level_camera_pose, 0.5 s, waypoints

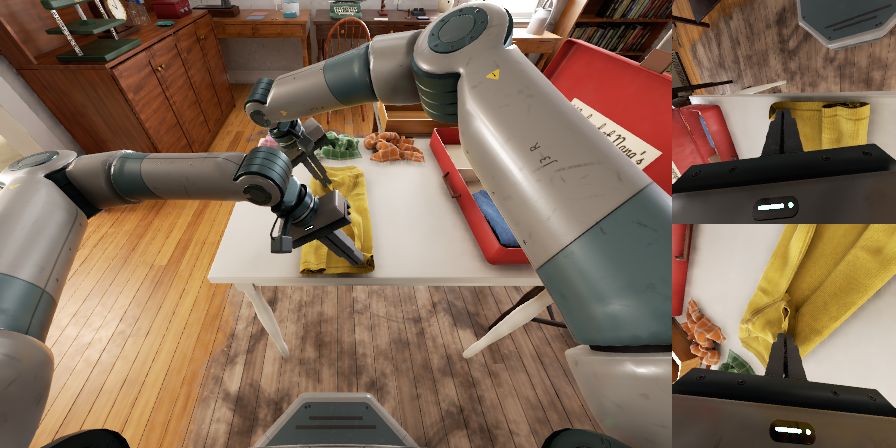R -29 440 552, 40 89 21, -79 45 -42, 3. L 42 447 303, 57 82 0, -82 57 0, 3. Base. Head 0 48. Camera 476, 0 75 67, 100 0 0
R493610388540589521421545458003 L510612326557582500418557500003 B500500500 E500500

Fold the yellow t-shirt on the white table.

R493610388540589521421545458005 L511612326556583500417556500006 B500501500
